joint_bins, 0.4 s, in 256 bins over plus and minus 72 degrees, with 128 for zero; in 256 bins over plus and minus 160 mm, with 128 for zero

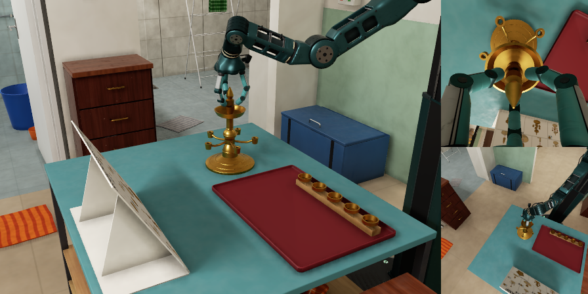R joints -2 50 63 -40 -102 -112, 634 -47 232, 0 1 -100, -20 98 1, 37, tips 0 -26 152, 23 13 152, -23 13 153. Torso joints 793. Base. Camera 809 1338 677, -9 -91 -40, -99 11 -1

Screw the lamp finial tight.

135 115 156 171 153 51 61 128 128 128 128 128 128 128 128 128 128 128 128 128
